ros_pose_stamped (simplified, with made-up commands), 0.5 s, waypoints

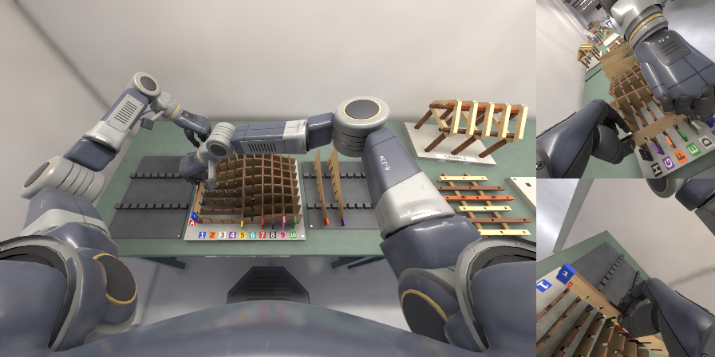R 430 235 143, 14 5 -99, -3 100 5, 1, tips 15 39 124, 24 55 125, 6 55 125, -10 43 56, -22 42 51. L 557 237 170, -5 0 -100, 0 100 0, 4, tips 15 -33 124, 16 -61 125, 6 -43 74, -10 -40 66, -21 -40 59. Base. Head 0 57. Camera 105 2 664, 54 0 -84, 0 -100 0
right_pose: {position: {x: 0.4304, y: 0.2352, z: 0.1427}, orientation: {x: -0.012, y: 0.997, z: 0.024, w: 0.072}}
right_gripper: {position: 0.0006}
right_thumb: {thumb_x: 0.0153, thumb_y: 0.0390, thumb_z: 0.1240}
right_index: {index_x: 0.0244, index_y: 0.0546, index_z: 0.1251}
right_middle: {middle_x: 0.0063, middle_y: 0.0546, middle_z: 0.1253}
right_ring: {ring_x: -0.0099, ring_y: 0.0432, ring_z: 0.0557}
right_little: {little_x: -0.0218, little_y: 0.0415, little_z: 0.0507}
left_pose: {position: {x: 0.5569, y: 0.2366, z: 0.1704}, orientation: {x: 0.001, y: -1.000, z: -0.002, w: 0.025}}
left_gripper: {position: 0.0044}
left_thumb: {thumb_x: 0.0153, thumb_y: -0.0328, thumb_z: 0.1237}
left_index: {index_x: 0.0155, index_y: -0.0611, index_z: 0.1251}
left_middle: {middle_x: 0.0062, middle_y: -0.0432, middle_z: 0.0739}
left_ring: {ring_x: -0.0102, ring_y: -0.0403, ring_z: 0.0657}
left_little: {little_x: -0.0210, little_y: -0.0395, little_z: 0.0590}
base: {forward: 0.0000, left: 0.0000, turn_left: 0.000}
head: {pan: 0.001, tilt: 1.000}

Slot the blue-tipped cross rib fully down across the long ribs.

right_pose: {position: {x: 0.4304, y: 0.2354, z: 0.1430}, orientation: {x: -0.012, y: 0.997, z: 0.024, w: 0.072}}
right_gripper: {position: 0.0000}
right_thumb: {thumb_x: 0.0172, thumb_y: 0.0585, thumb_z: 0.1165}
right_index: {index_x: 0.0221, index_y: 0.0456, index_z: 0.1216}
right_middle: {middle_x: 0.0054, middle_y: 0.0446, middle_z: 0.1202}
right_ring: {ring_x: -0.0103, ring_y: 0.0426, ring_z: 0.0557}
right_little: {little_x: -0.0212, little_y: 0.0411, little_z: 0.0516}
left_pose: {position: {x: 0.5568, y: 0.2368, z: 0.1610}, orientation: {x: 0.001, y: -1.000, z: -0.001, w: 0.024}}
left_gripper: {position: 0.0011}
left_thumb: {thumb_x: 0.0154, thumb_y: -0.0369, thumb_z: 0.1249}
left_index: {index_x: 0.0158, index_y: -0.0569, index_z: 0.1258}
left_middle: {middle_x: 0.0065, middle_y: -0.0432, middle_z: 0.0748}
left_ring: {ring_x: -0.0106, ring_y: -0.0404, ring_z: 0.0659}
left_little: {little_x: -0.0207, little_y: -0.0395, little_z: 0.0591}
base: {forward: 0.0002, left: -0.0001, turn_left: 0.000}
